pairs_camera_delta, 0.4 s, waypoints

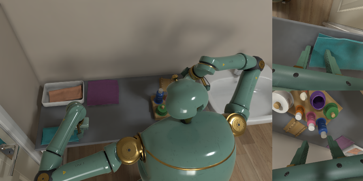R 220 -31 1025, -39 36 85, -56 63 -53, 48. L -306 220 1045, -19 62 76, -97 -2 -23, 35. Base. Camera 996, 6 -61 -79

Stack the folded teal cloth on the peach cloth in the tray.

R: position x=+0 y=+0 z=+0 | L: position x=-1 y=+3 z=+3 rotation rx=+0.1 ry=+0.0 rz=+0.0 | base forward=+0 left=+0 turn_left=+0.0
